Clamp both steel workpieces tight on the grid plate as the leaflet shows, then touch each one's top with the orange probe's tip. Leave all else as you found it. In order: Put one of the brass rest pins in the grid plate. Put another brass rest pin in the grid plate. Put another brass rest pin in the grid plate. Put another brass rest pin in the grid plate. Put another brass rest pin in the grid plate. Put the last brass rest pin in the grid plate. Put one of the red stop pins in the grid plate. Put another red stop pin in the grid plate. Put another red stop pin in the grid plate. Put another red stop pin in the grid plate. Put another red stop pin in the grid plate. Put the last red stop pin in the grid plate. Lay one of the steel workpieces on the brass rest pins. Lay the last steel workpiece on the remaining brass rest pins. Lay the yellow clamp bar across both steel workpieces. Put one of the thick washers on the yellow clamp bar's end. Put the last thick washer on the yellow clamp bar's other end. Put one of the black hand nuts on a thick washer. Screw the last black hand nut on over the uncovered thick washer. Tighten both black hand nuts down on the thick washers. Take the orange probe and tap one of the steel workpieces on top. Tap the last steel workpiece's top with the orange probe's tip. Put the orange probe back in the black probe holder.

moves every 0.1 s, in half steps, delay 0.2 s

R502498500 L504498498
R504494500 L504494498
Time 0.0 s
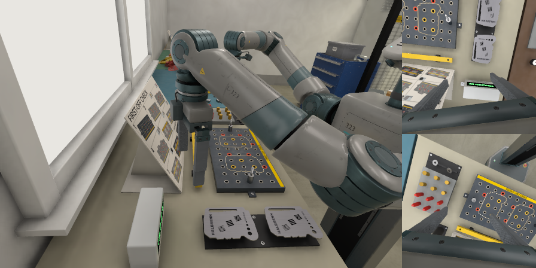C529 R539585477500600500532500405128e597524539 L503579354500600500532500405128e568547312

R504484498e496486498 L504484500e499486506
R504468498e496470498 L502470500e499472506
R502454498e496454498 L504454500e498456504
R504442500e498446496 L504442498e499448506
R504434500e500442496 L504434498e499442510
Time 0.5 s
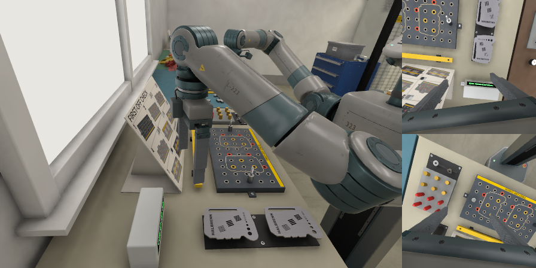C529 R539582477500600500532500405128e597520539 L503576354500600500532500405128e568543312

R504438500e498444496 L502438498e499444510
R502444498e496446496 L504444500e499446506
R502448498e496448498 L504448500e498450504
R502446498e496446498 L504446500e498448504
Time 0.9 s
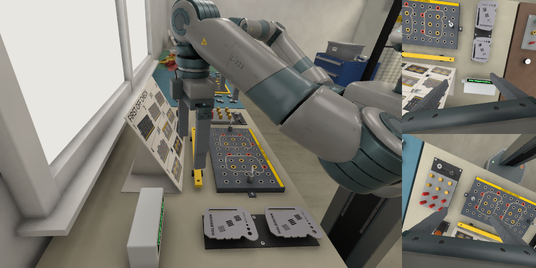C529 R540571477500600500532500405128e598510539 L503565354500600500532500405128e568533312

R502446500e496446498 L504446498e498448504
R504442500e498446498 L504444498e499444506
R504446500e498448498 L504448498e499448506
R504448498e496450498 L502448500e499450506
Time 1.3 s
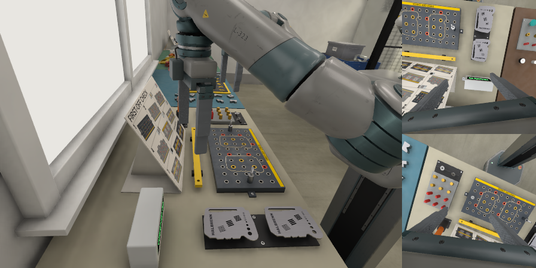C529 R539562477500600500532500405128e598500539 L503556354500600500532500405128e568523312

R502448498e496448498 L502448500e499450506
R502452498e494450499 L504452500e498454504
R502462500e494458501 L504464498e498462500
L504480498
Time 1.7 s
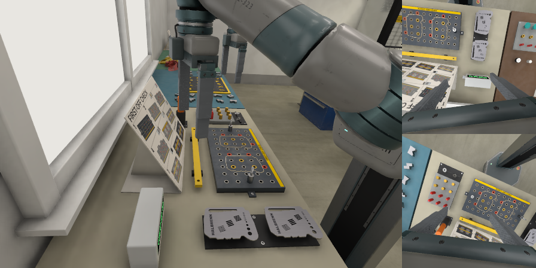C529 R539553477500600500532500405128e598491539 L503547354500600500532500405128e568514312

hold
hold
hold
hold
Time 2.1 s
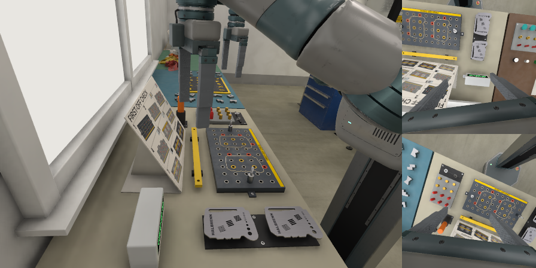C529 R539550477500600500532500405128e597488540 L503544354500600500532500405128e568511312

hold
B499500497
B494498485
B486495468
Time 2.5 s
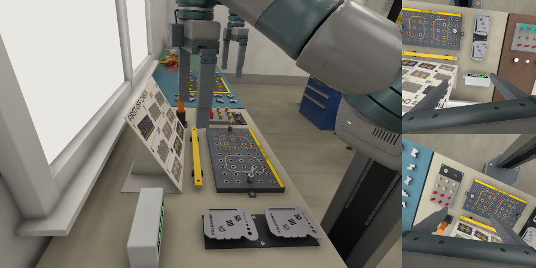C529 R540550478500600500532500405128e598488540 L503544355500600500531500405128e568511312

R509496505 B479492452
B475491443
B475491442
B478492449
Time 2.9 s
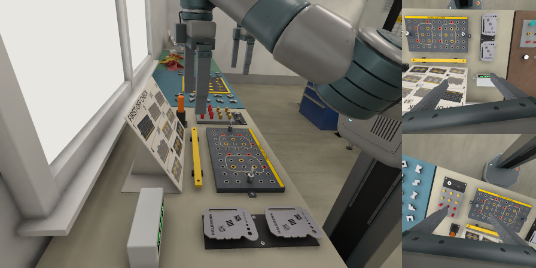C529 R558549499500600500519500402128e624489553 L505544382500600500519500402128e564511331

B484495462
B492498480
hold
L497500494
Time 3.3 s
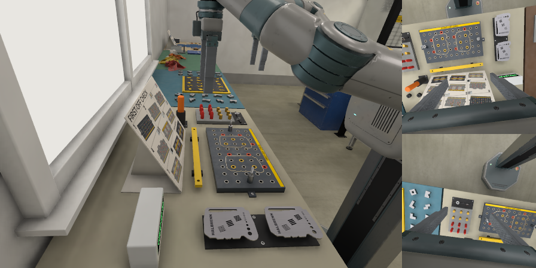C529 R577549516500600499508499400128e648487561 L511543405500600499507499400128e563511348

hold
hold
hold
hold
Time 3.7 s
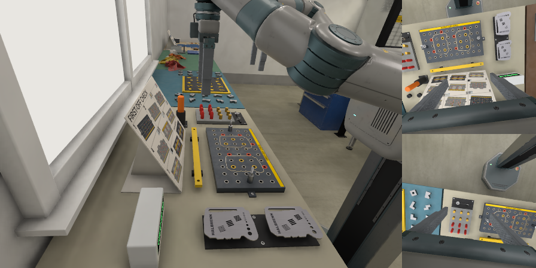C529 R576550515500600500507500400128e648488561 L510544405500600500507500400128e563511348

hold
hold
hold
hold
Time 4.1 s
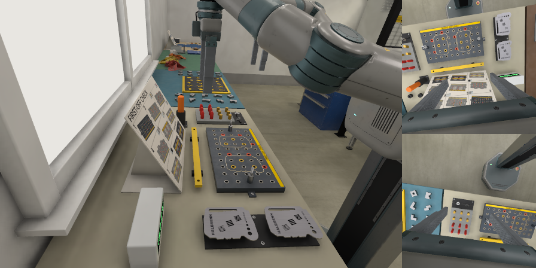C529 R576549515500600500508500400128e648488561 L511544405500600500507500400128e563511348

hold
L504498498
hold
R502498500
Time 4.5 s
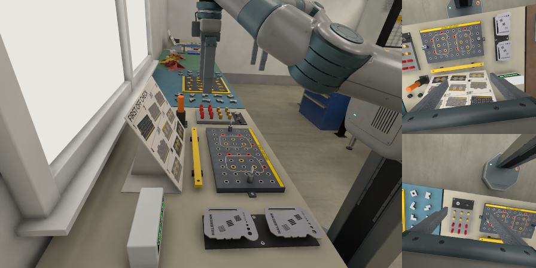C529 R576549515500600500508500400128e648488561 L511543405500600500507500400128e563511348

R504500504500502500500
R505502508498504500500
R507504511498504502500e509510505
R507504513498506502500e511512507
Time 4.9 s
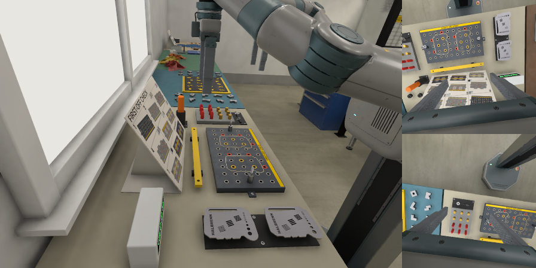C529 R577550516500600499506499400128e648489562 L510544405500600500507500400128e563511347

R508506515496506502500e513514507
R508508517496508500500e513518509
R508512519496508500500e513522511
R508514519496508500500e513526513
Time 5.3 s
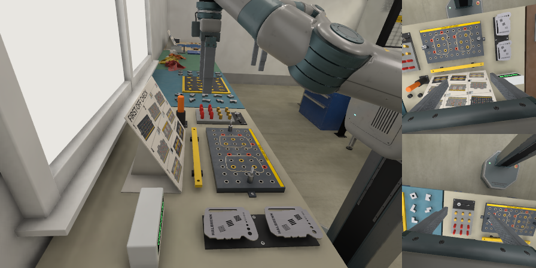C529 R577551519499600497503497400128e652492563 L511544405500600500507500400128e563511347

R508516521494508503500e515530512
R508518521494508503500
R508522519494508501500
R508524517494508501500
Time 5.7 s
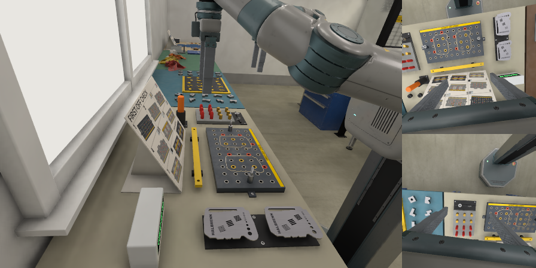C529 R578554523498600493498493400128e655498566 L511544405500600500507500400128e563511347

R506528515494508501500
R504528516492508501500e507544513
R503532512492508499500e503548514
R501534508492506499500e499552514
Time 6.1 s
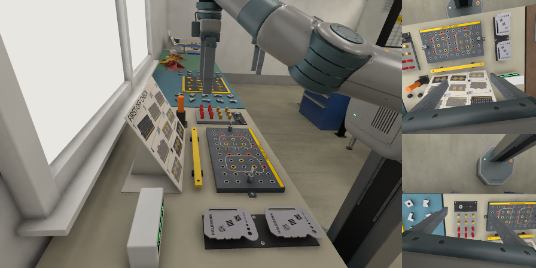C529 R579559526497599489493489401128e658506569 L510544405500600500507500400128e563511347

R498536504492506499500e491558513
R496536500492504499500e489560513
R494536497492502499500e485560512
R489536493494502499500e479560510
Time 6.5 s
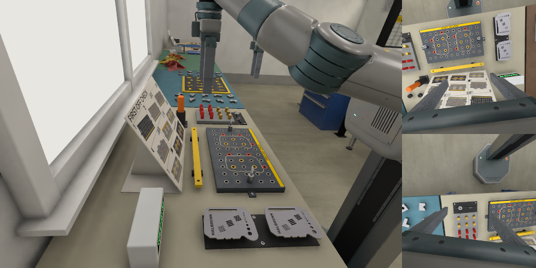C529 R578566528497598483489483402128e658515571 L511544405500600500507500400128e563511347

R487538487494500499500e471558507
R484536484e471556507
R482534482496498498500e464550504
R478530478496496498500e460544502
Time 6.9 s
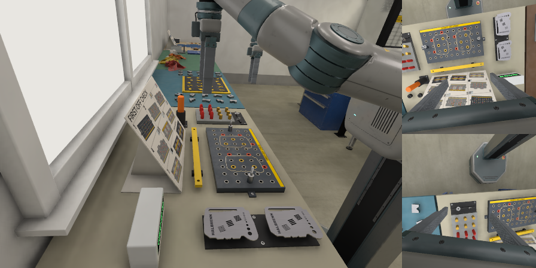C529 R576573526498598479488479403128e654524572 L511544405500600500507500400128e563511347

R475528474e456540501
R475526472498494500500e454536499
R475524472500494500500e451534495
R473520471502492500500e449530493
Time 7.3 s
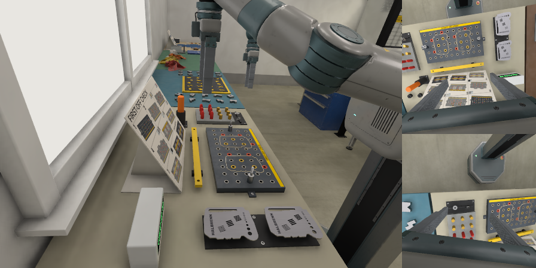C529 R571579522499597476490477403128e648531572 L510544405500600500507500400128e563511347

R473516471502492500500e447520492 Le501498506
R473512471504492500500e447512492 Le501498506
R471510473506492499500e447510490
R469506471506492499500e442502488 Le501500508
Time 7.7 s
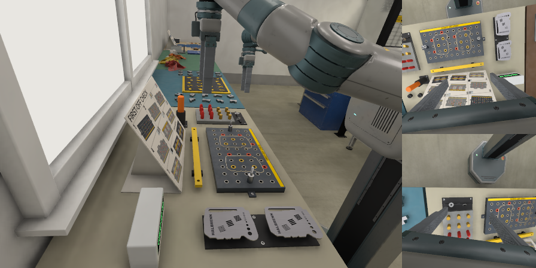C529 R566582518501597477495477403128e640535571 L510544405500600500507500400128e563511347

R469502473508492501500e444498486
R474500479508492501500e452492487 Le501498508
R476498482510492501500e456490486
R478496484510494501500e458486486
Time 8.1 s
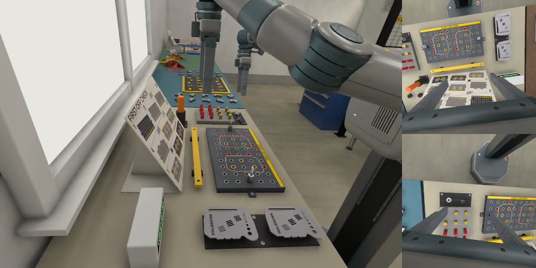C529 R561584514502598482500482402128e631535569 L510544405500600500507500400128e563511347

R478494486510494501500e460482486
R481492488510494503500e467478487
R481490490510496503500e467482487
R483488492510496503500e473478489
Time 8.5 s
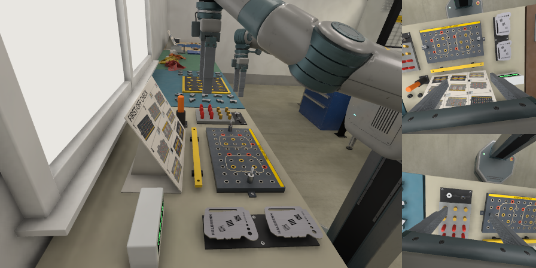C529 R556583511502599488504488401128e624532567 L510544405500600500507500400128e563511347

R485490495510496501500e473480489
R488488497508496501500e475482489
R490490497508498501500e479480490
R490490497508498501500
